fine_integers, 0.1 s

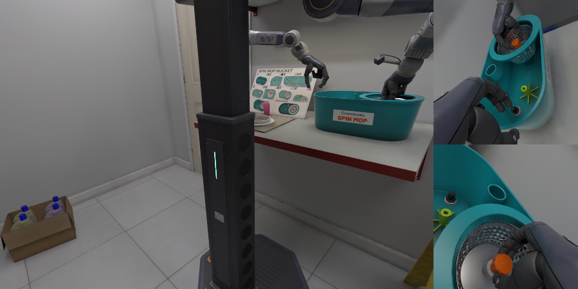R 493 -334 991, -4 4 -100, 90 43 -2, 27, tips 14 23 125, 23 65 125, 7 64 125, -10 43 56, -22 42 51. L 444 -52 1063, 0 0 -100, -48 88 0, 35, tips 15 -22 124, 24 -72 125, 6 -72 125, -10 -40 66, -21 -39 60. Base. Camera -645 -505 1203, 65 68 -35, 70 -71 -6
49331,-33362,99094,-16483,-26148,-177,2674,1432,2286,12461,2285,6479,12525,659,6439,12490,-990,4324,5610,-2179,4175,5104,44369,-5216,106312,7825,-30395,-47,3529,1532,-2193,12400,2408,-7245,12495,597,-7199,12483,-955,-4037,6606,-2128,-3910,6007,0,0,0

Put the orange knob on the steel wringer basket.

49112,-33315,98906,-19151,-24140,-131,1150,1660,3788,12154,2193,5935,12392,571,5412,12146,-1019,4270,5565,-2134,4130,5168,44360,-5218,106346,7827,-30399,-53,3576,1544,-2160,12406,2414,-7263,12498,598,-7129,12461,-956,-4037,6613,-2110,-3912,6016,-5,-2,3
